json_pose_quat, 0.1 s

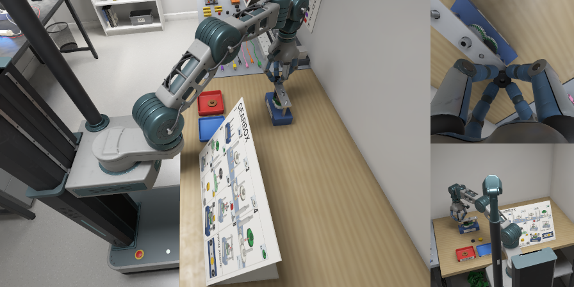R 657 266 979, 0 0 -100, -3 100 0, 24, tips 0 -21 157, 21 0 157, 0 22 157, -21 0 157. Base. Camera 372 -467 1553, 1 61 -80, 99 -9 -5
{"arm": {"position": [0.657, 0.266, 0.979], "rotation": [0.000, 0.016, -1.000, 0.001], "gripper": 0.024, "thumb": [0.000, -0.021, 0.157], "index": [0.021, 0.000, 0.157], "middle": [0.000, 0.022, 0.157], "ring": [-0.021, 0.000, 0.157]}, "base": [0.000, 0.000, 0.000]}

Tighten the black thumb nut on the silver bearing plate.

{"arm": {"position": [0.657, 0.266, 0.980], "rotation": [0.000, -0.226, -0.974, 0.001], "gripper": 0.009, "thumb": [0.000, -0.010, 0.152], "index": [0.002, 0.000, 0.148], "middle": [0.000, 0.005, 0.149], "ring": [-0.004, 0.000, 0.148]}}
